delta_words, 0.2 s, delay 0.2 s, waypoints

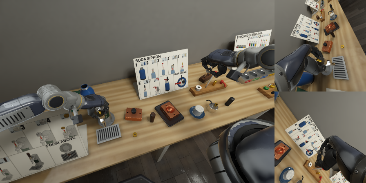R 321 348 428, 11 94 32, -54 -21 82, 9, tips 17 29 106, 18 62 108, 6 45 64, -10 42 58, -22 41 52. L -178 510 304, 0 100 0, -76 0 -65, 27, tips 15 -25 124, 24 -68 125, 6 -67 125, -10 -40 58, -21 -40 52. Base. Head -17 49. Camera 725, 0 75 66, 100 0 0

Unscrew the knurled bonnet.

R right 0 tipaway 0 close 4t500502499i500496499r500500500l501499501 L right 0 ccw 27 close 15t502489497i499504499m500506498r499499499l500498499 B500500499 E501500
